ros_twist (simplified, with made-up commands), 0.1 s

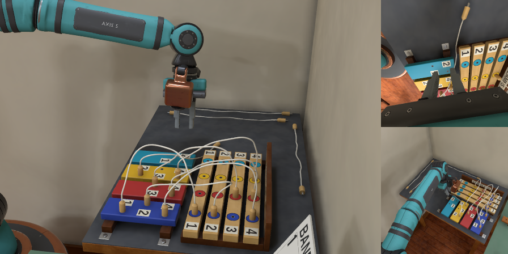R 594 -313 120, -14 -20 -97, 81 -59 0, 27. Base. Camera 45 -1278 642, 46 78 -43, 86 -51 0

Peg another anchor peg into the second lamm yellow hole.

twist: {linear: {x: 0.118, y: 0.015, z: -0.009}, angular: {x: 0.34, y: -0.35, z: -0.58}}
gripper: {position: 0.027}
cmd_vel: {linear: {x: 0.000, y: 0.000}, angular: {z: 0.00}}
